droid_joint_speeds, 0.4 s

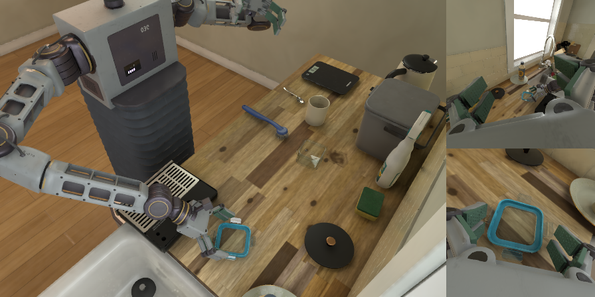R joints 97 58 -120 100 -117 16 33, 705 -231 27, 66 41 -62, 52 -85 -1, 112. L joints 54 59 -19 132 -101 52 38, 517 121 477, 67 -73 -14, -66 -67 33, 112. Torso joints 368. Camera 979 -555 876, -44 50 -74, 76 65 -1

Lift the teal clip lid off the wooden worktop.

[0.00, 0.00, 0.00, 0.00, 0.00, 0.00, 0.00, 0.23, 0.00, 0.00, 0.00, 0.00, 0.00, 0.00, 0.00, 0.00, 0.000]
